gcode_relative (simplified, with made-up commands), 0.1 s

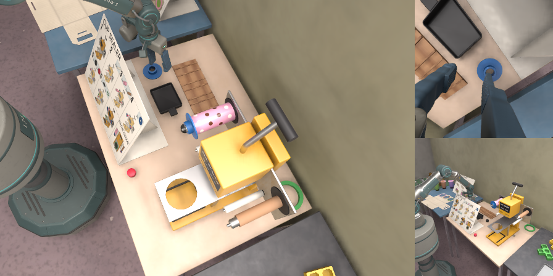R 680 -56 851, 1 1 -100, -40 92 0, 54. Base. Camera 394 -692 1763, 27 26 -93, 80 -59 7

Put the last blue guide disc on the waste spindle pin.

G91 G1 X-4.5 Y9.9 Z-4.6 A0.0 B0.2 C1.0 S54.0
